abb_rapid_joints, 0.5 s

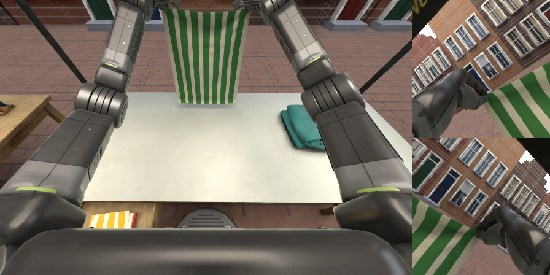R joints 85 16 -49 50 19 -36 35, 807 -166 1301, 76 4 -65, 65 4 76, 0, tips 16 42 125, 19 54 126, 2 48 126, -12 47 121, -28 50 109. L joints 80 8 -28 50 12 -39 19, 807 163 1307, 76 -5 -65, -65 4 -76, 0, tips 15 -36 125, 20 -51 126, 9 -51 127, -13 -47 121, -27 -49 109. Torso joints 364. Base. Head 0 54. Camera 71 0 1446, 58 0 -81, 0 -100 0
T_ROB_R: MoveAbsJ [85.2,15.7,-49.1,50.4,18.8,-36.3,35.1], vmax, fine, tool0;
T_ROB_R: g_MoveTo 0.0;
T_ROB_R: Set_thumb [15.5,41.6,124.8];
T_ROB_R: Set_index [19.4,53.8,126.1];
T_ROB_R: Set_middle [2.1,47.6,125.6];
T_ROB_R: Set_ring [-12.2,46.6,121.4];
T_ROB_R: Set_little [-28.1,49.6,108.7];
T_ROB_L: MoveAbsJ [80.3,8.3,-27.7,49.9,11.8,-39.1,19.2], vmax, fine, tool0;
T_ROB_L: g_MoveTo 0.0;
T_ROB_L: Set_thumb [14.9,-36.5,125.0];
T_ROB_L: Set_index [20.4,-50.6,125.7];
T_ROB_L: Set_middle [8.8,-51.2,126.9];
T_ROB_L: Set_ring [-12.8,-46.8,121.4];
T_ROB_L: Set_little [-27.1,-49.3,109.0];
Set_torso [363.6];
Set_base [0.0,0.0,0.0];
Set_head [0.1,54.0];

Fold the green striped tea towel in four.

T_ROB_R: MoveAbsJ [80.9,16.4,-48.0,52.3,15.1,-33.8,37.2], vmax, fine, tool0;
T_ROB_R: Set_thumb [18.7,73.7,108.5];
T_ROB_R: Set_index [19.8,34.5,118.0];
T_ROB_R: Set_middle [4.7,38.1,120.3];
T_ROB_R: Set_little [-28.0,49.4,108.7];
T_ROB_L: MoveAbsJ [75.9,8.8,-27.3,52.0,10.5,-36.2,19.9], vmax, fine, tool0;
T_ROB_L: Set_thumb [18.8,-71.3,108.4];
T_ROB_L: Set_index [19.2,-30.7,116.4];
T_ROB_L: Set_middle [5.3,-38.6,119.9];
T_ROB_L: Set_ring [-12.8,-46.7,121.4];
T_ROB_L: Set_little [-27.2,-49.5,109.0];
Set_base [0.1,0.0,0.0];
Set_head [0.0,53.9];
